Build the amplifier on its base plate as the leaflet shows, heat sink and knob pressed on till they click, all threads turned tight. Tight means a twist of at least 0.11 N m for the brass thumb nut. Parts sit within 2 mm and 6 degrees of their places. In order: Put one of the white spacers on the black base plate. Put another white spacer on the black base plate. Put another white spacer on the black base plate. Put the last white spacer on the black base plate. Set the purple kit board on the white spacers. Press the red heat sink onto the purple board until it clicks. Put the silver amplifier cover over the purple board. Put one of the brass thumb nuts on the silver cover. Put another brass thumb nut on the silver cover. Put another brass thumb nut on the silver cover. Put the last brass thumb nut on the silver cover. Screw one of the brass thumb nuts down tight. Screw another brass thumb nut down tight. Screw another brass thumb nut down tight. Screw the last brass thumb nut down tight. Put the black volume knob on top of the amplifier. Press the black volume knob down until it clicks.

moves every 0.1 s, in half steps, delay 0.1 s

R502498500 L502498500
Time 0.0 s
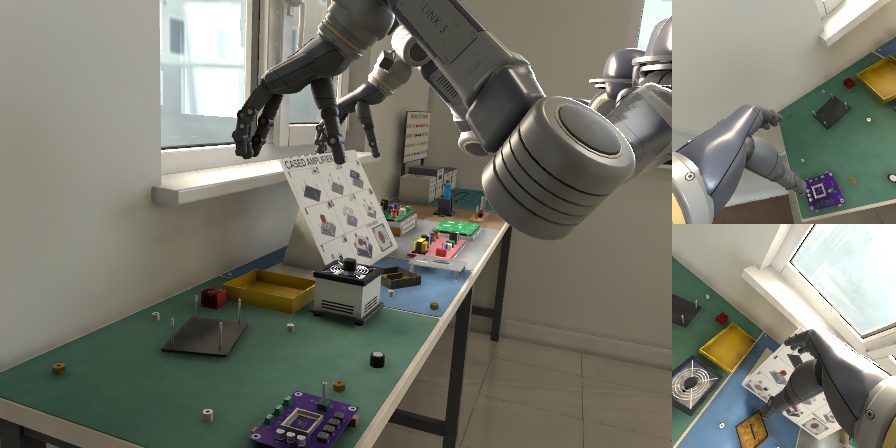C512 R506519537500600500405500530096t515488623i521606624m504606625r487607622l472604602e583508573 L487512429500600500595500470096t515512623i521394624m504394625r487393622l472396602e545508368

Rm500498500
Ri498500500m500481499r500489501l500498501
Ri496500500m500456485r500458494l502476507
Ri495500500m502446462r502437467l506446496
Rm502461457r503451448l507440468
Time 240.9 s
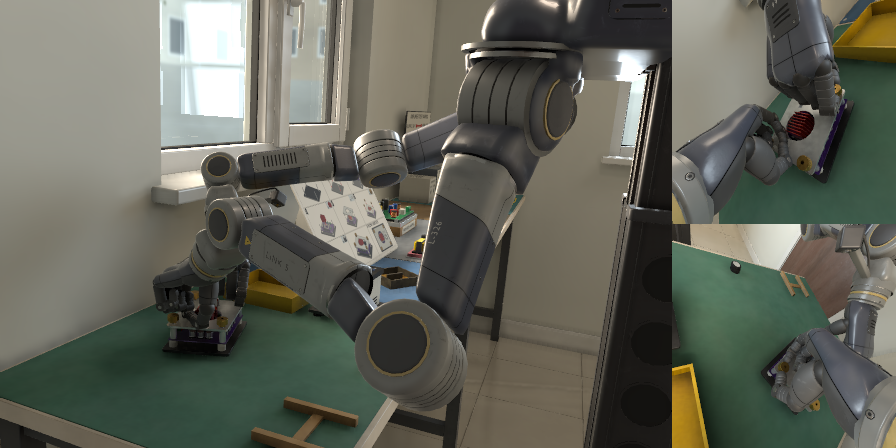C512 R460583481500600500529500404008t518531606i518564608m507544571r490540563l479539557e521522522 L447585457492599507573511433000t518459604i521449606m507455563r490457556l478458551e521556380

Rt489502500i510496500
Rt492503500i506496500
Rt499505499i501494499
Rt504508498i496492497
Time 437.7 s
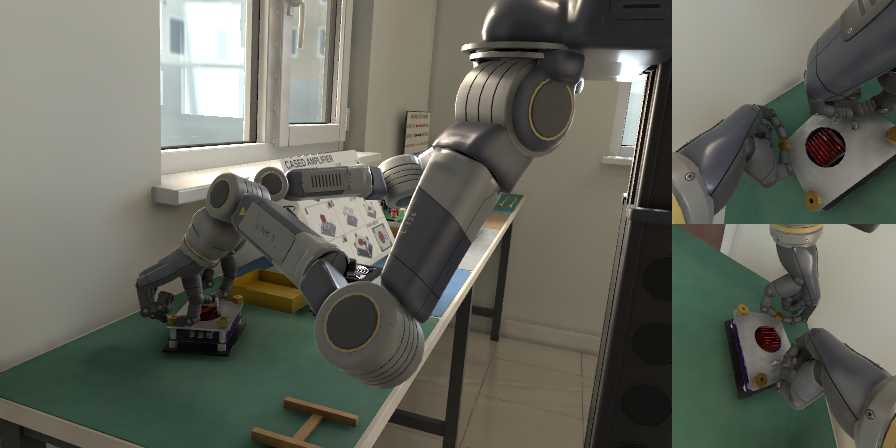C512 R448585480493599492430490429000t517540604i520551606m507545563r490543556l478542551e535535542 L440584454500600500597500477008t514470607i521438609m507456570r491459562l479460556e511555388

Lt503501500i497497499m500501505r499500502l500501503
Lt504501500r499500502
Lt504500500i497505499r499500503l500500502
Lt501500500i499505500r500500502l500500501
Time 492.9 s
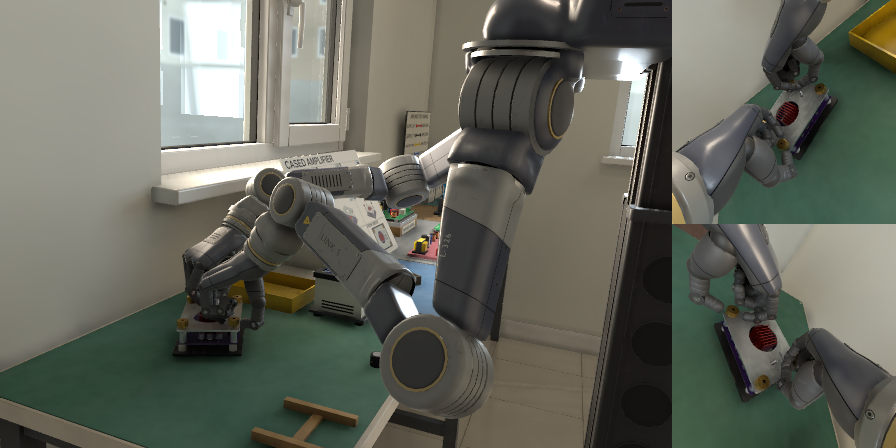C512 R448585480493599491431489429000t516542603i520551605m507545563r490543556l478542551e536535542 L464583454500600500594500465013t518473606i518433607m506457574r490460566l478461560e528561383

Lt500495500
Li500504500
Li500504500
Lt500503500i501504500
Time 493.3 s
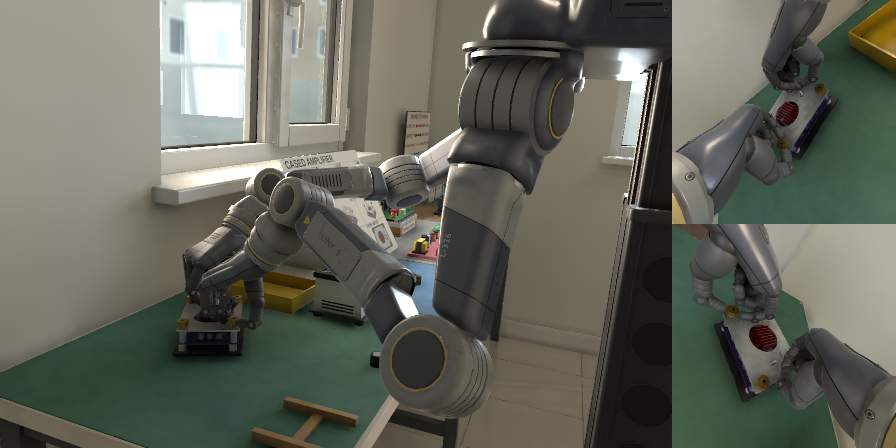C512 R448585480493599491431489429000t516542603i520551605m507545563r490543556l478542551e536535542 L464583454500600500594500465007t517469606i518438607m506457574r490460566l478461560e528561383

Li501504500
Li501505500
Lt500499500i499500500
Lt500496499i500502498m500500499r500500499l501500499
Lt501492497i501505496m500500497r500500497l501500497
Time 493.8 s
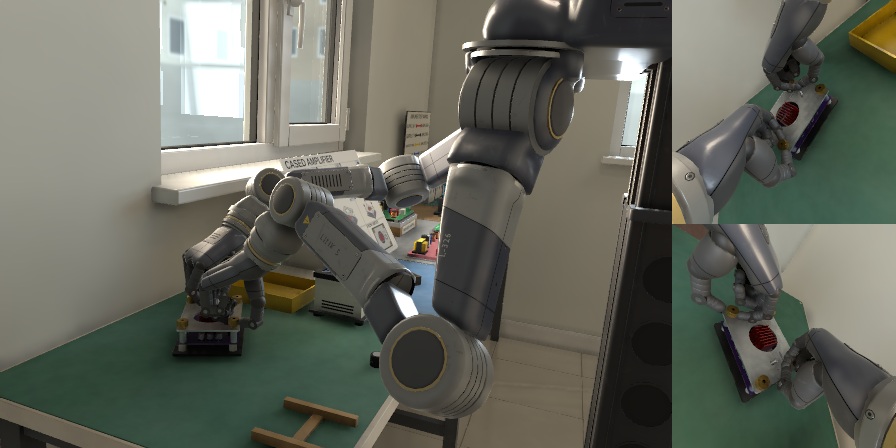C512 R448585480493599491431489429000t516542603i520551605m507545563r490543556l478542551e536535542 L464583454500600500594500465007t517471606i518441608m506457574r490460566l478461560e527561383

Lt501491497i502508496
Lt501493497m500500497r500500497l501500497
Lt501492497i501509497m500500497r500500497l501500497
Lm500500497
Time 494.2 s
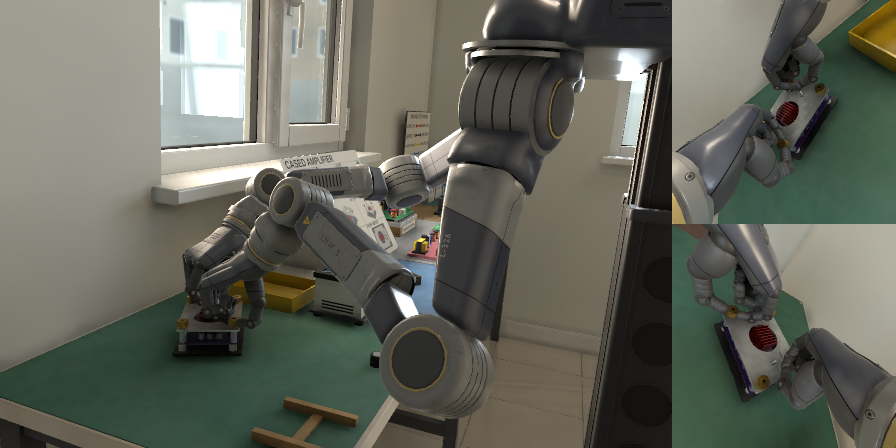C512 R448585480493599492431489429000t516542603i520551605m507545563r490543556l478542551e536535542 L464583454500600500594500465003t518467606i519442607m507457570r490460562l479461556e528561383

Lt501495498i501507498m500500497r500500497l500500498
Lt500497498i501505497m500500497l500500498
Li501504498m500500497r500499497l500499498
Lm500500497
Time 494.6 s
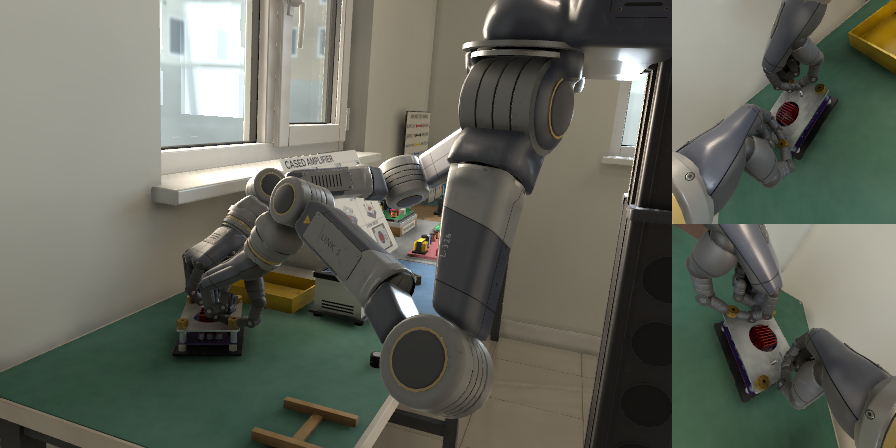C512 R448585480493599492431489429000t516542603i520551605m507545563r490543556l478542551e536535542 L464583454500600500594500465003t518467606i519442608m507456566r490460559l479461553e528561383

Li501505498m500499498l500499499
Lr499498499l500499499
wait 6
Lt501494497i501504497m500500501r500500501l500500501
Lt500502500i500496500m500500502r500501502l500500502
Li500495500m500500503r500501503l500501502
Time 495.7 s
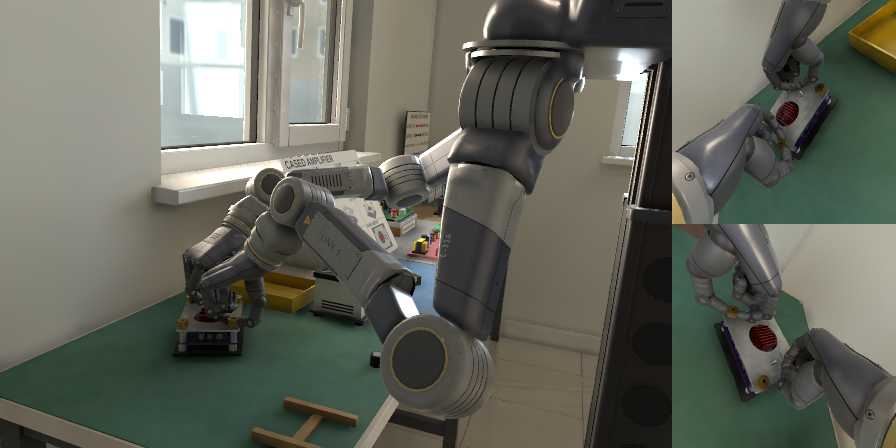C512 R448585480493599492431489429000t516542603i520551605m507545563r490543556l478542551e536535542 L464583454500600500594500465005t518467606i519440608m507456565r490458558l478459553e528561383

Lt501502500m500500503l501501502
Li499498500r500500502
Lm500500502l501500501
Lt501499500i499501500r500500501l500500501
L500500500t500496499i500505499m500500502r500500501l500500501
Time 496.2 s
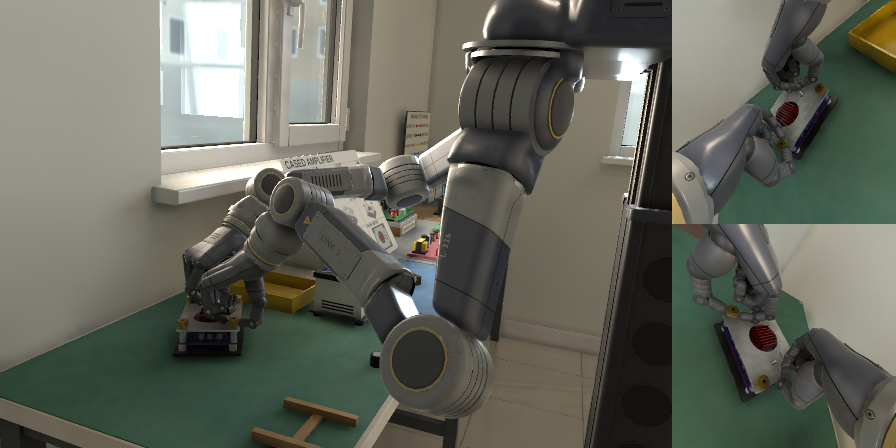C512 R448585480493599491431489429000t516542603i520551605m507545563r490543556l478542551e536535542 L464583454500600500594500465008t519469606i518437608m507456568r490459561l479460555e528561383

Lt501491497i502511497r500500501l500500501
Lt500488495i502513495r500500501
Lt498489496i502512496
Li502511495r500500501l501500501
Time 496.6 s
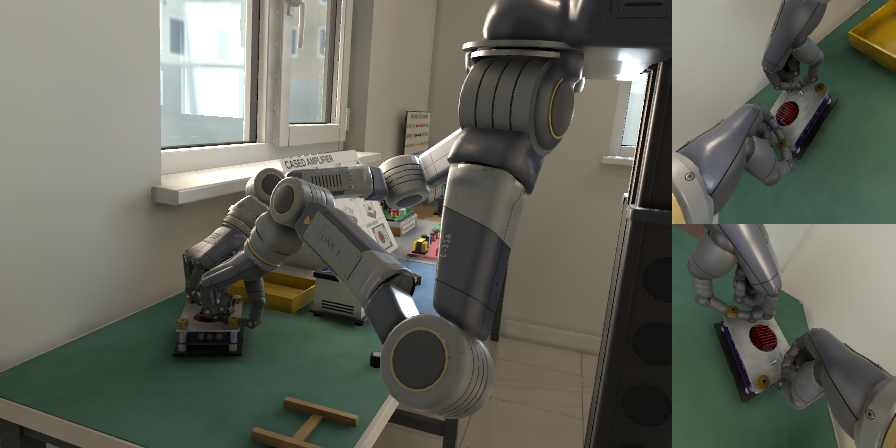C512 R448585480493599491431489429000t516542603i520551605m507545563r490543556l478542551e536535542 L464583454500600500594500465003t519467606i518442607m507456570r490459562l478460556e528561383

Lt499489495m500500501
Lt499488494
Li503511494
Lt499487494
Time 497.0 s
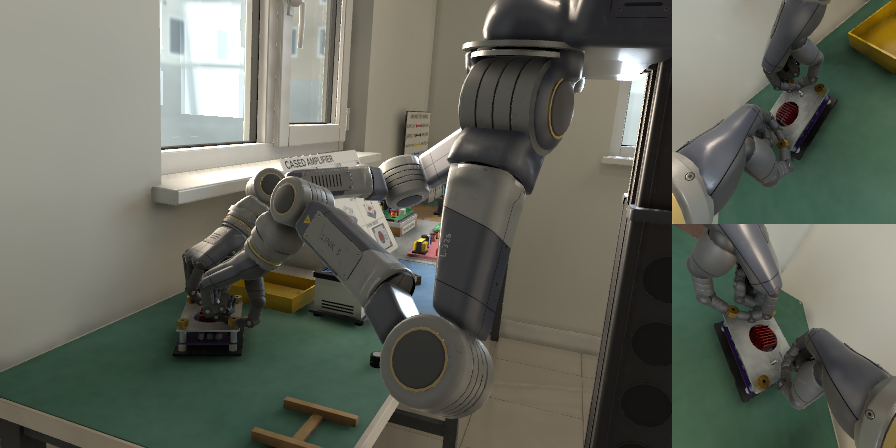C512 R448585480493599491431489429000t516542603i520551605m507545563r490543556l478542551e536535542 L464583454500600500594500465002t516466607i519442608m507456571r490459563l479460557e528561383

Li501512495
Lt501487495i497511495
hold
Lt498499500i501498500
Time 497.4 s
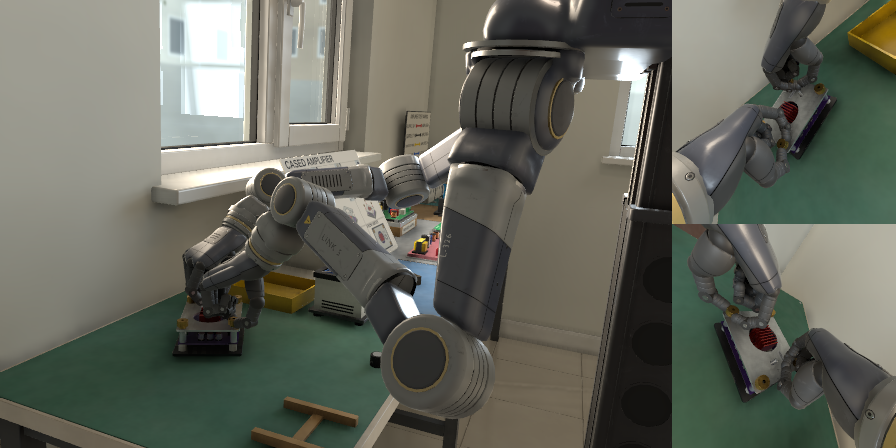C512 R448585480493599491431489429000t516542603i520551605m507545563r490543556l478542551e536535542 L464583454500600500594500465000t510464606i525446608m507456571r490459563l479460557e528561383

Lt497502500i504496500
Lt497502499i504496500
Lt501502499i501496500
L500502502500500498500t506502500i495496500
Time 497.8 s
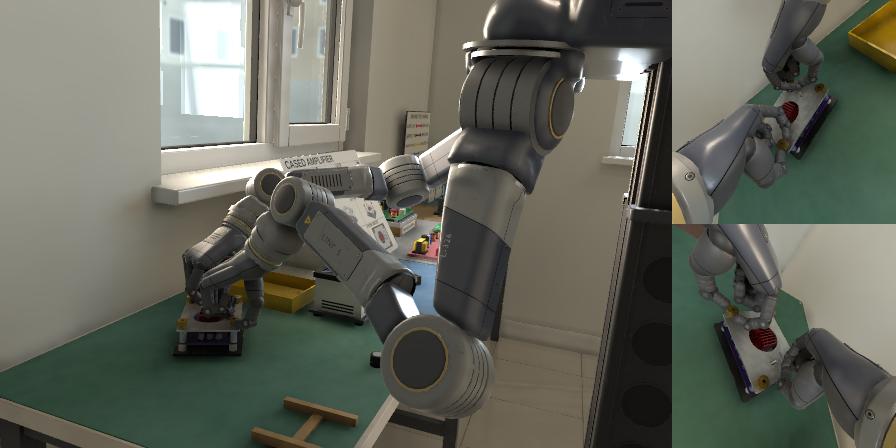C512 R448585480493599492431489429000t516542603i520551605m507545563r490543556l478542551e536535542 L464583454500600500594500465003t507466606i529441608m507456571r490459563l479460557e528561383

L500500502t510503500i491496500
Lt510502500i491497500
Lt506499499i495501499
Lt502493498i499508498
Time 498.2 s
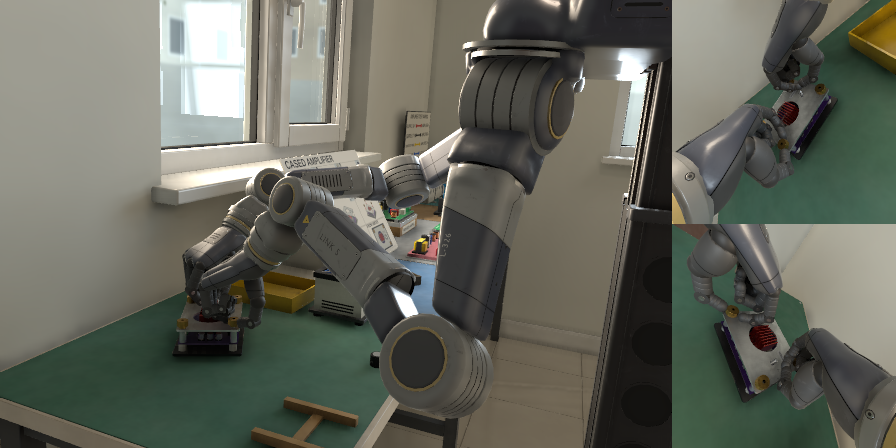C512 R448585480493599492431489429000t516542603i520551605m507545563r490543556l478542551e536535542 L464583454500600500594500465008t518469606i519437608m507456571r490459563l479460557e527561383

Lt501488496i502513496
Lt498488496i502512496
hold
hold
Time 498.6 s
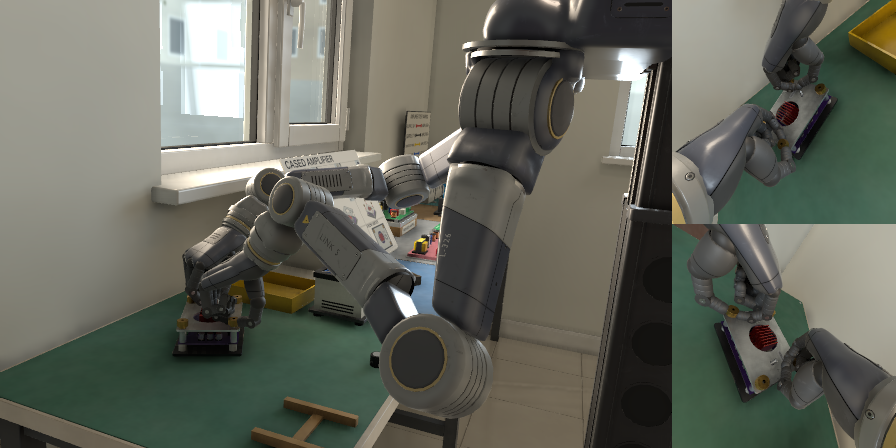C512 R448585480493599491431489429000t516542603i520551605m507545563r490543556l478542551e536535542 L464583454500600500594500465003t517467607i519442608m507456571r490459563l479460557e527561383

Lt500488494i502511494
Lt500488494
Lt500487494
Lt500487494i498511494
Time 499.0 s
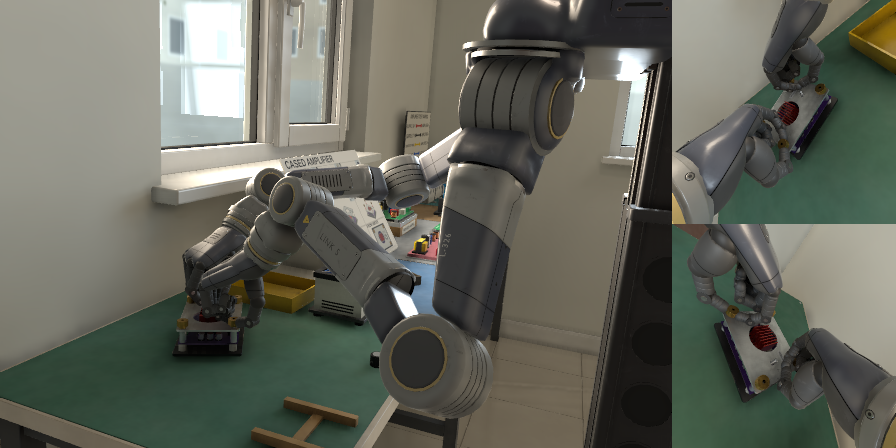C512 R448585480493599492431489429000t516542603i520551605m507545563r490543556l478542551e536535542 L464583454500600500594500465002t514466606i524444608m507456571r490459563l479460557e527561384

Lt501487495
Lt502486495
Lt498498500i503500501
Lt497500500i505498501
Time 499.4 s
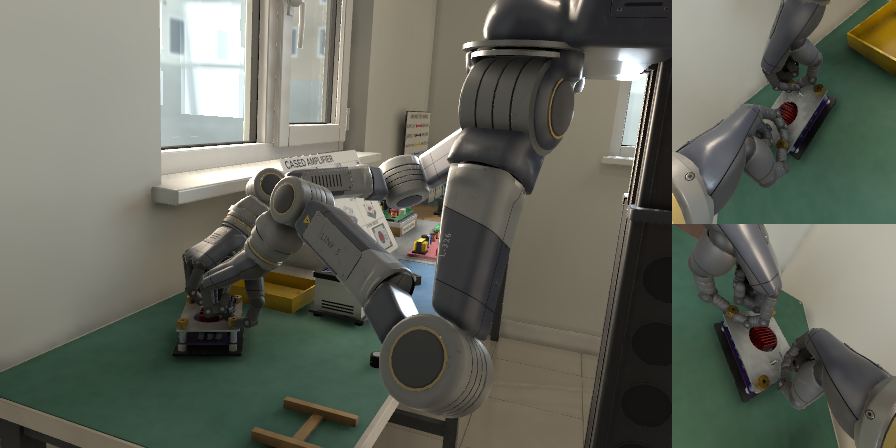C512 R448585480493599491431489429000t516542603i520551605m507545563r490543556l478542551e536535542 L464583455500600500594500465000t510465607i524445608m507456571r490459563l479460557e527561384

Lt496502499i504496500
Lt499501499
Lt504502499i497496500
Lt509503500i493496500
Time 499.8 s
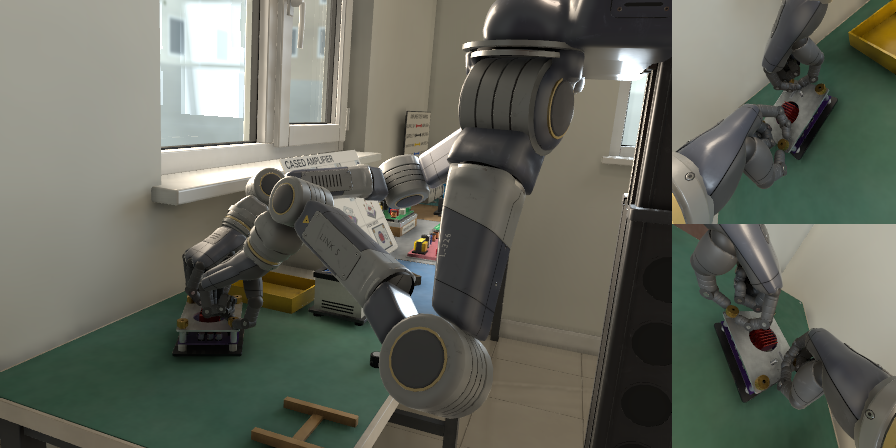C512 R448585480493599492431489429000t516542603i520551605m507545563r490543556l478542551e536535542 L464583454500600500594500465003t507466606i528441608m507456571r490459563l479460557e527561383

Lt511503500i491497500
Lt508500500i493499500
Lt504495498i497505498
Lt501490496i501511496
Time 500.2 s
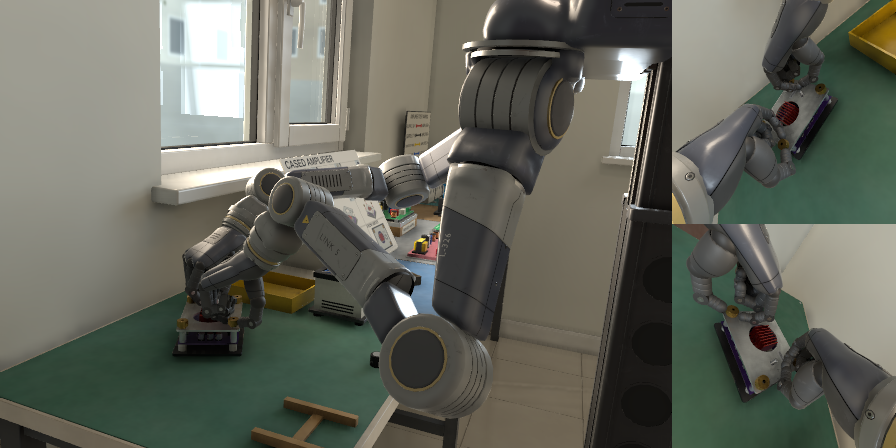C512 R448585480493599492431489429000t516542603i520551605m507545563r490543556l478542551e536535542 L464583454500600500594500465007t519469606i518438608m507456571r490459563l479460557e527561383

Lt501487495i502513495
Lt498489496
Lt498489496
Lt498488495
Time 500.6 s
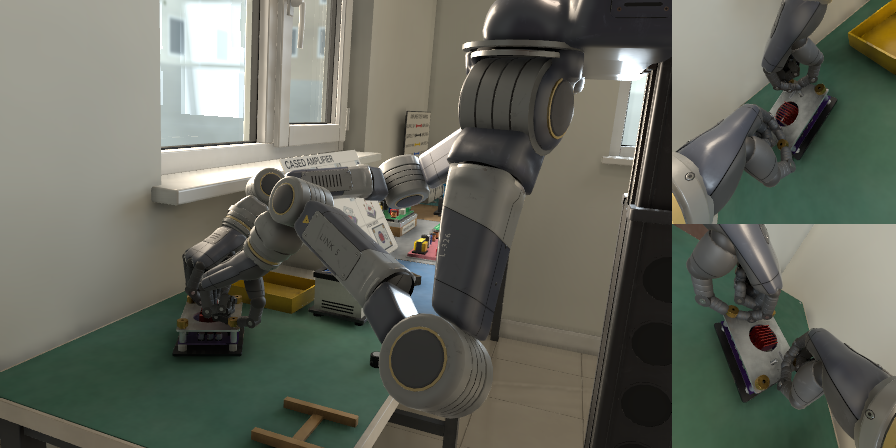C512 R448585480493599491431489429000t516542603i520551605m507545563r490543556l478542551e536535542 L464583454500600500594500465003t518467606i518442608m507456571r490459563l479460557e527561384

Li503511494
Lt499487494
hold
Lt501486495i499511495
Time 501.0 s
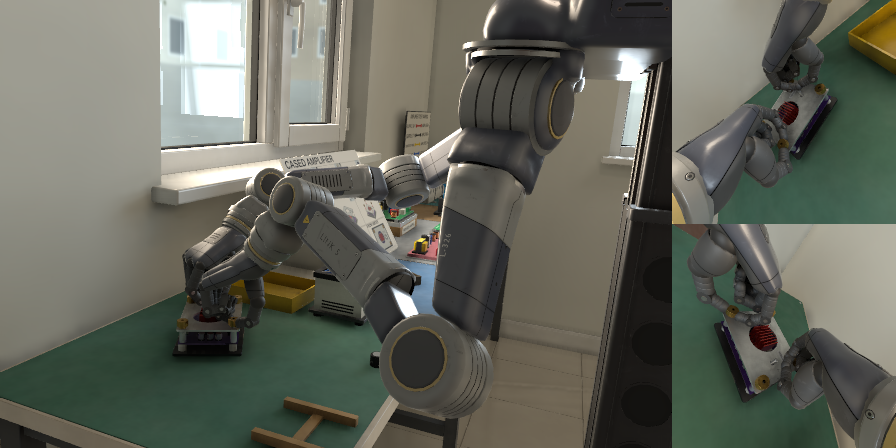C512 R448585480493599491431489429000t516542603i520551605m507545563r490543556l478542551e536535542 L464583454500600500594500465001t513466606i523444607m507456571r490459563l479460557e527561384

Lt502487495
Li497510495
Lt497500500i502498501
Lt496502500i503495501
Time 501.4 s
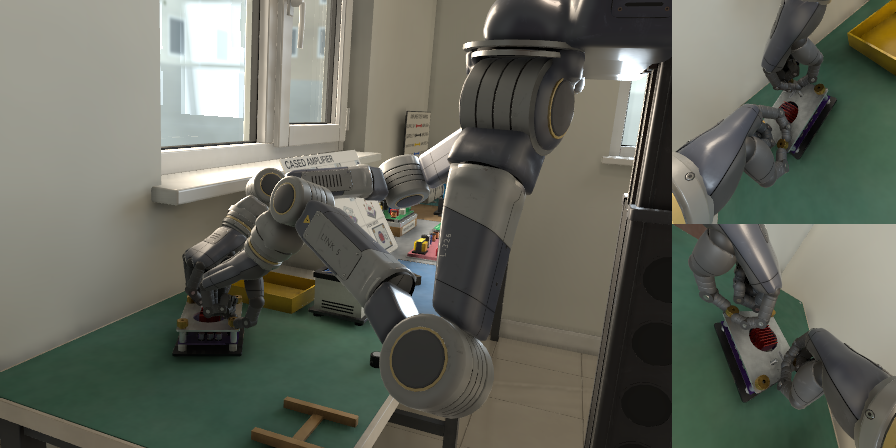C512 R448585480493599492431489429000t516542603i520551605m507545563r490543556l478542551e536535542 L464583454500600500594500465000t510464607i527446608m507456571r490459563l479460557e527561384

hold
Lt501502499i499495500
Lt507503499i494495499
Lt511503500i491496500
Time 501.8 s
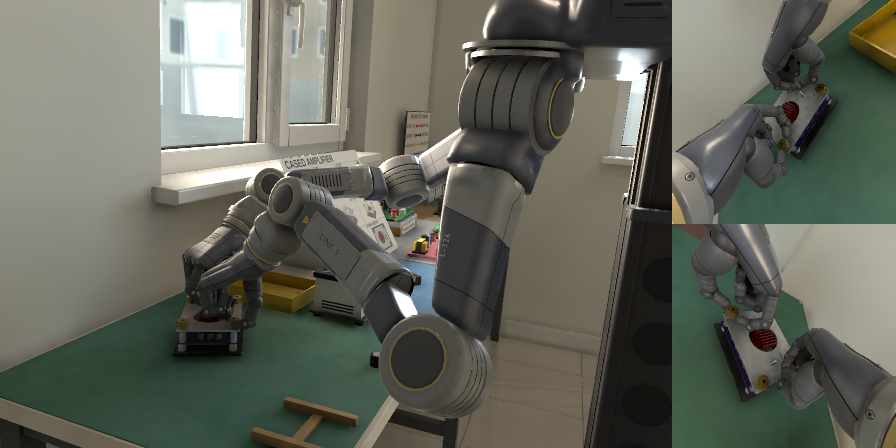C512 R448585480493599492431489429000t516542603i520551605m507545563r490543556l478542551e536535542 L464583454500600500594500465004t509467606i528440608m507456571r490459563l479460557e527561383

L500502500t510501500i492498500
Lt505498499i495503499
Lt502492497i500509497
Lt501488496i502513496
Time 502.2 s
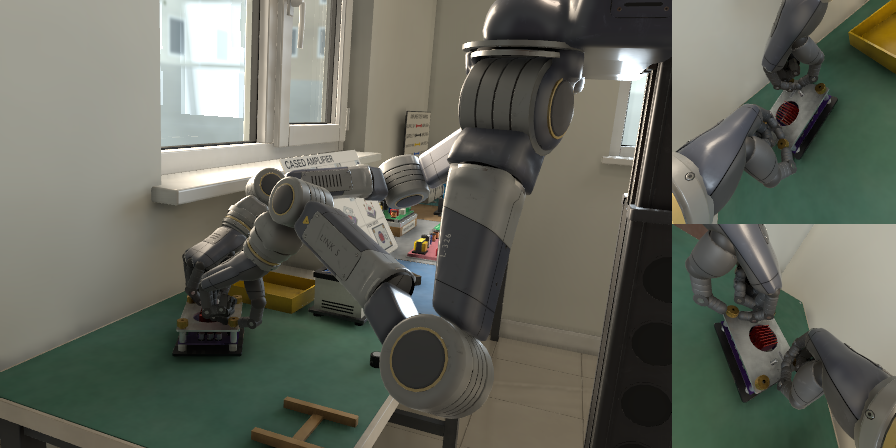C512 R448585480493599492431489429000t516542603i520551605m507545563r490543556l478542551e536535542 L464583454500600500594500465005t519468606i518440607m507456571r490459563l479460557e528561383

Lt498488496i502512496
hold
Lt498489495i502511495
Lt499489494i502511494
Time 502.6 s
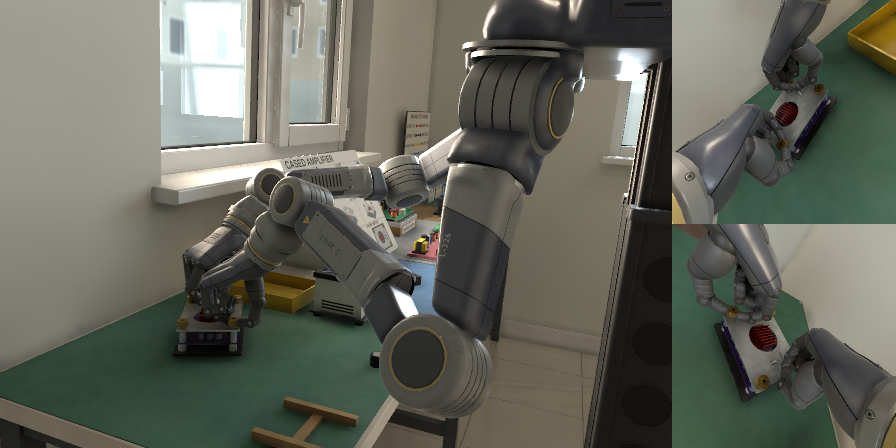C512 R448585480493599491431489429000t516542603i520551605m507545563r490543556l478542551e536535542 L464583455500600500594500465002t517466607i520442608m507456571r490459563l479460557e527561384

Lt499488494
Li500511494
Lt500487495
Lt500487495
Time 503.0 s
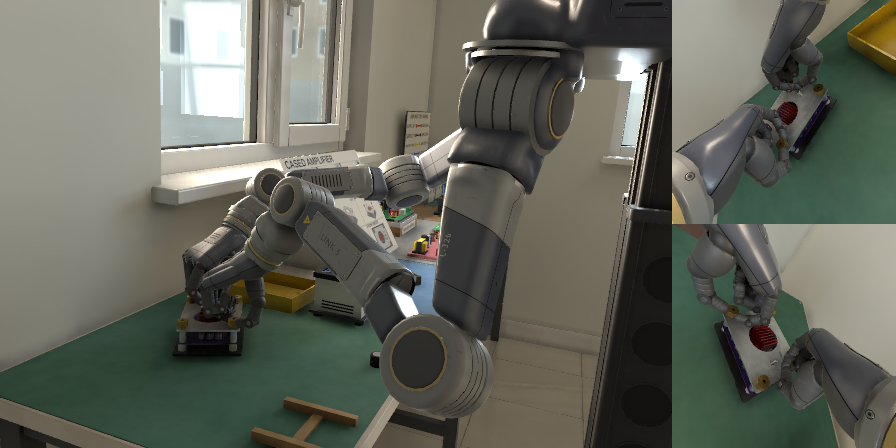C512 R448585480493599491431489429000t516542603i520551605m507545563r490543556l478542551e536535542 L464583455500600500594500465000t513465606i524444608m507456571r490459563l479460557e528561384

Lt501487495i497510495
Lt497499500i502500501
Lt496502500i504497501
Li504496500
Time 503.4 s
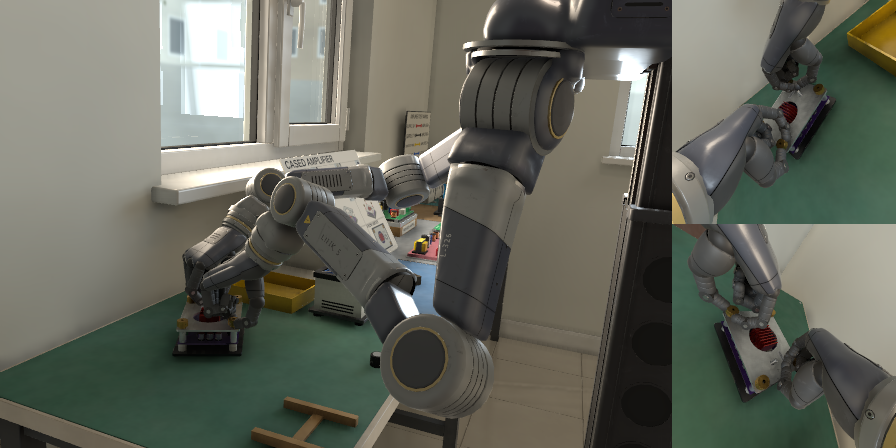C512 R448585480493599491431489429000t516542603i520551605m507545563r490543556l478542551e536535542 L464583454500600500594500465000t509465607i527444608m507456571r490459563l479460557e528561384

Lt499502499i501496499
Lt505502499i496495499
Lt510503499i492495500
Lt511503500i491497501
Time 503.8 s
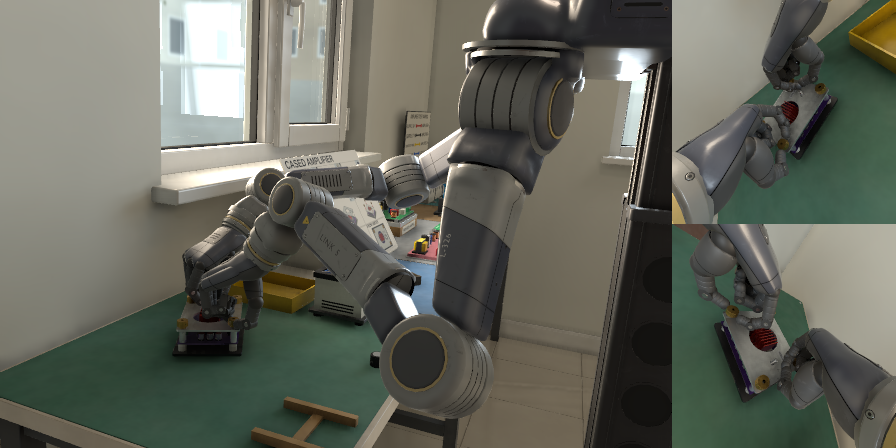C512 R448585480493599492431489429000t516542603i520551605m507545563r490543556l478542551e536535542 L464583454500600500594500465006t513468606i524439607m507456571r490459563l479460557e528561383

Lt507500500i494500501
Lt503494499i498507498
Lt501489497i501512496
Lt500488496i502513495
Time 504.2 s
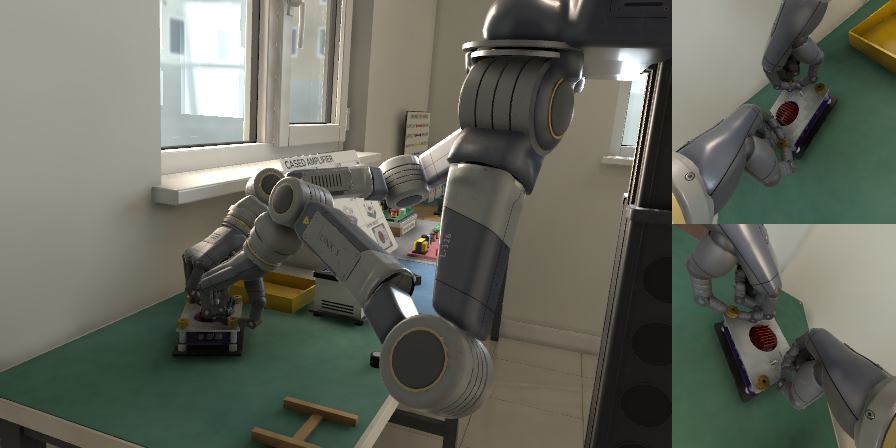C512 R448585480493599491431489429000t516542603i520551605m507545563r490543556l478542551e536535542 L464583454500600500594500465004t519467606i518441608m507456571r490459563l479460557e528561383

Lt498489496
hold
Lt497489495i502511494
Lt498488494
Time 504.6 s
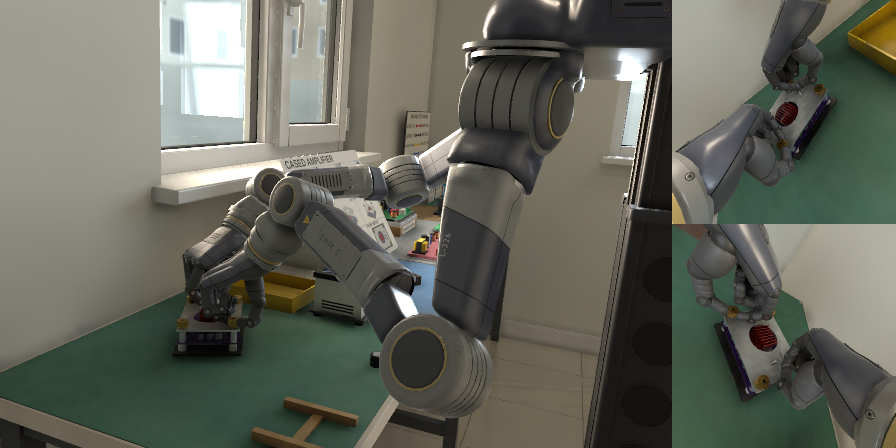C512 R448585480493599491431489429000t516542603i520551605m507545563r490543556l478542551e536535542 L464583455500600500594500465002t517466607i519442608m507456571r490459563l479460557e527561384

Lt498488494i503512494
Lt499487494
hold
Lt501487495i496510495
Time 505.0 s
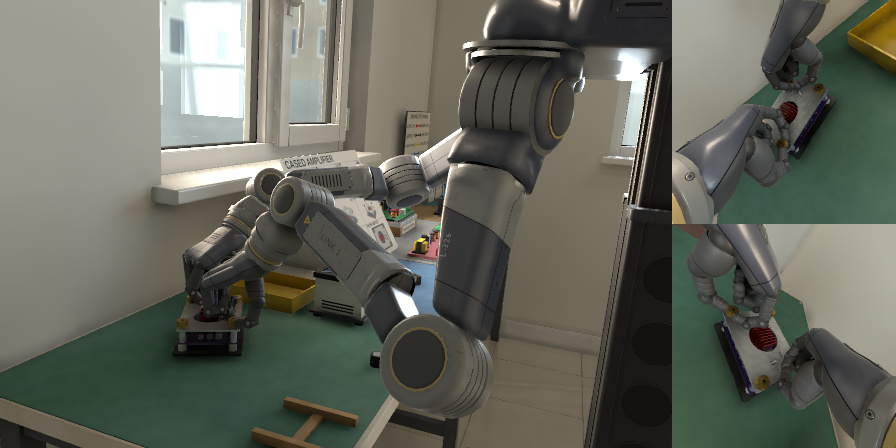C512 R448585480493599492431489429000t516542603i520551605m507545563r490543556l478542551e536535542 L464583454501600500594500465000t512464606i526446607m507456571r490459563l479460557e528561384

hold
Lt497501500i503498500
Lt496502500i505496500
hold
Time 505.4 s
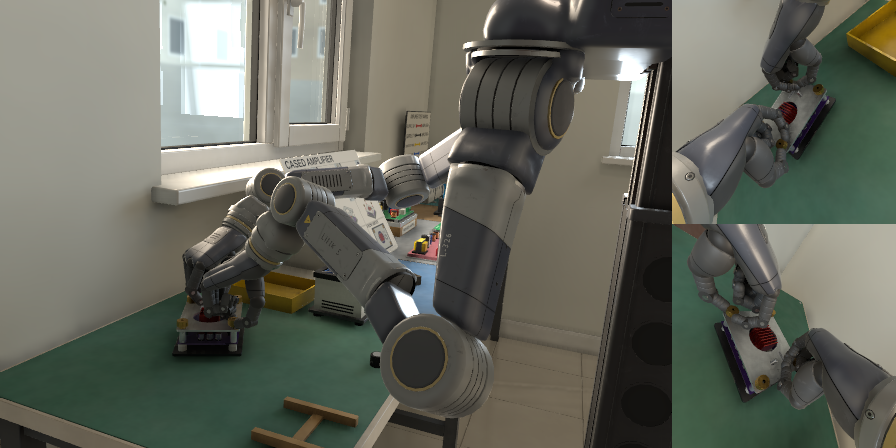C512 R448585480493599491431489429000t516542603i520551605m507545563r490543556l478542551e536535542 L464583454500600500594500465001t509465607i527444608m507456571r490459563l479460557e528561384

Lt502502499i499495500
Lt508503499i494495500
Lt511503500i490496500
Li492498500
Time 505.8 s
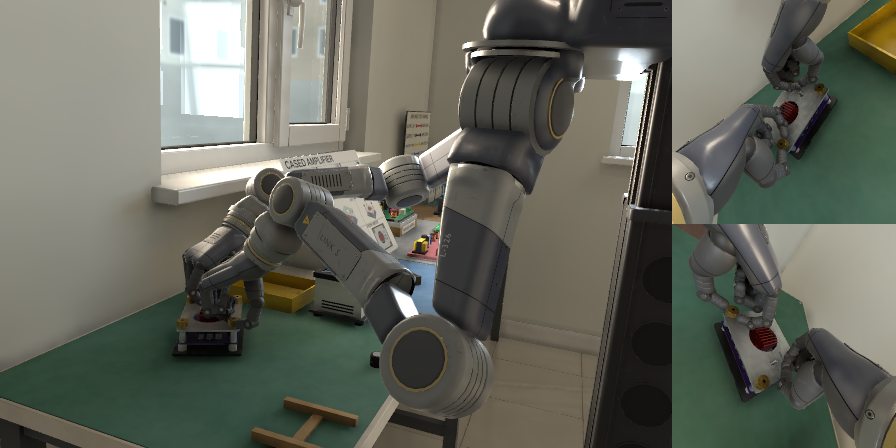C512 R448585480493599492431489429000t516542603i520551605m507545563r490543556l478542551e536535542 L464583454500600500594500465007t515468606i522438608m507456571r490459563l479460557e528561383

Lt504497499i496504499
Lt502491497i501510497
Lt501487495i502513495
Lt499489496i502512495
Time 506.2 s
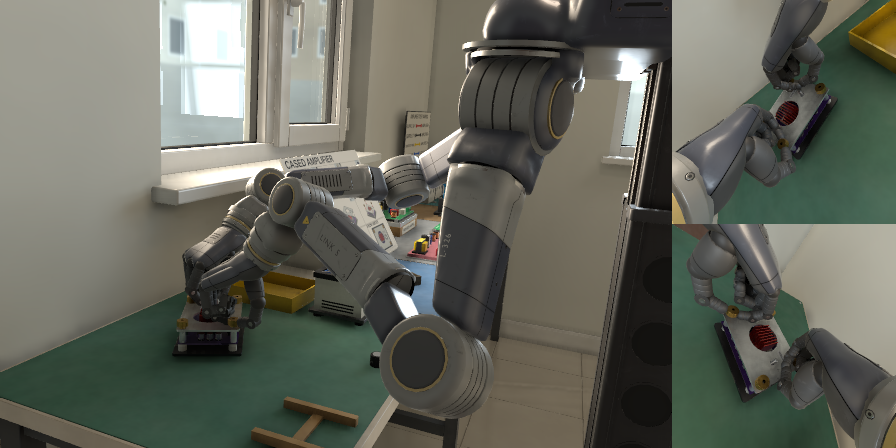C512 R448585480493599492431489429000t516542603i520551605m507545563r490543556l478542551e536535542 L464583454500600500594500465004t518467606i519441607m507456571r490459563l479460557e528561383

Lt499489496
Lt499489495
Lt499488494
Li503512494
Lt500487495i503512495
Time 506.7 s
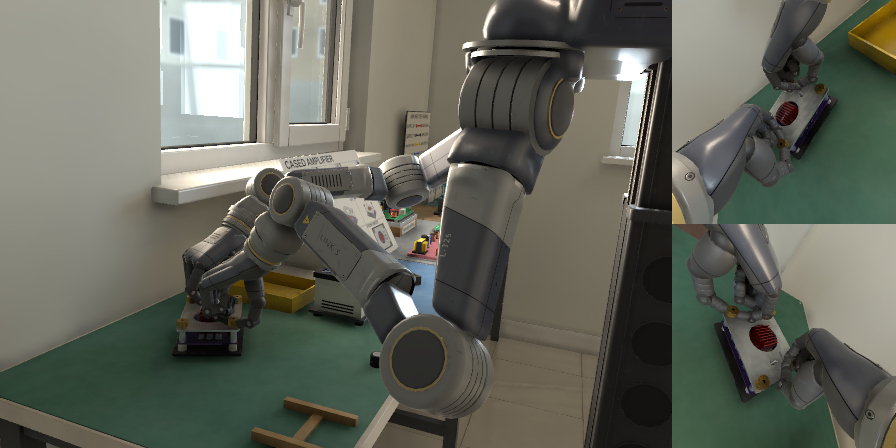C512 R448585480493599491431489429000t516542603i520551605m507545563r490543556l478542551e536535542 L464583454500600500594500465003t515466606i519442608m507456571r490459563l479460557e527561383

Lt500487495
Lt501486495
Li497510494
Lt498499500i503500500
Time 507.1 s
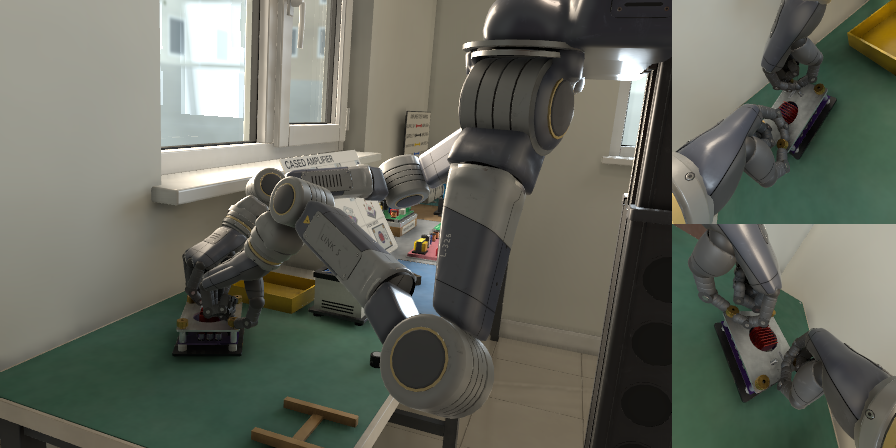C512 R448585480493599491431489429000t516542603i520551605m507545563r490543556l478542551e536535542 L464583454500600500594500465000t511464607i525445608m507456571r490459563l479460557e528561384

Lt496502499i503497500
Lt497503499i503495500
Lt501502499i500496500
Lt506503500i495495500
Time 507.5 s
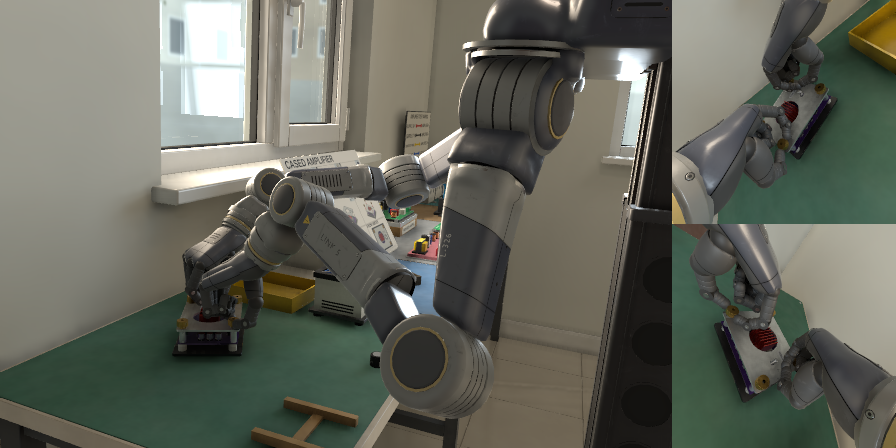C512 R448585480493599491431489429000t516542603i520551605m507545563r490543556l478542551e536535542 L464583454500600500594500465003t507466606i529442608m507456571r490459563l479460557e528561383

Lt510503500i491496500
Lt510502500i491497500
Lt506499499i495501499
Lt503493498i499508498
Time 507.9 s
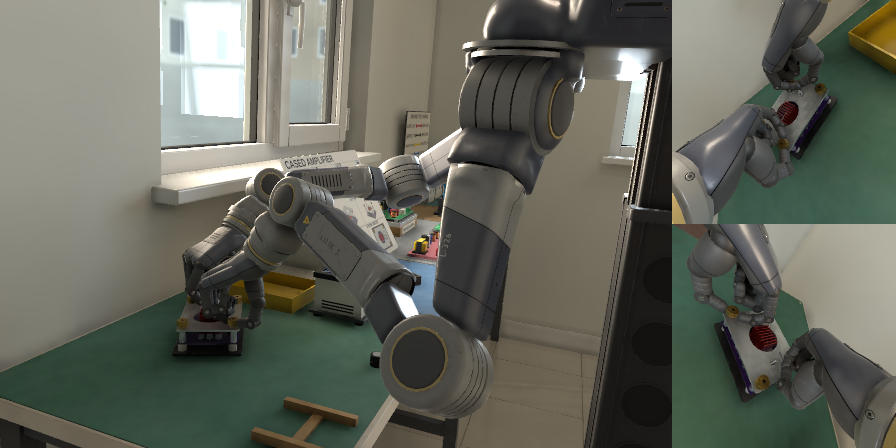C512 R448585480493599492431489429000t516542603i520551605m507545563r490543556l478542551e536535542 L464583454500600500594500465008t518469606i519437608m507456571r490459563l479460557e528561383

Lt501489496i502513496
Lt498488496i502513496
hold
Li501511495
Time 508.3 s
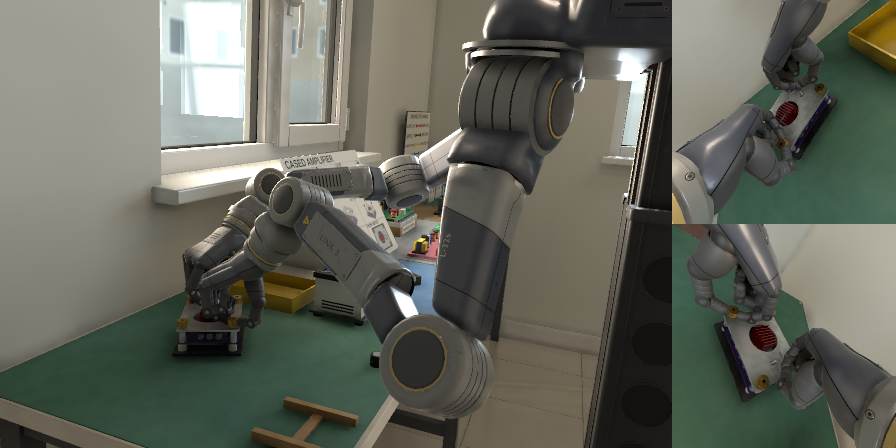C512 R448585480493599491431489429000t516542603i520551605m507545563r490543556l478542551e536535542 L464583454500600500594500465003t518466606i519442608m507456571r490459563l479460557e527561384

Lt499489495i502511494
Lt499488494
hold
Lt499487494i500511494
